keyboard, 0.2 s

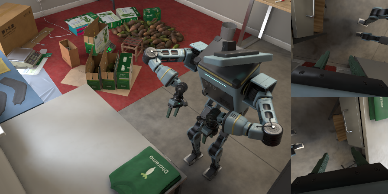R 204 1300 1233, -26 90 -34, -69 -42 -58, 70. L 412 1283 1022, 0 100 0, 77 0 64, 60. Base. Camera 1558, 1 68 74, 100 -2 0

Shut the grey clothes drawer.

esc
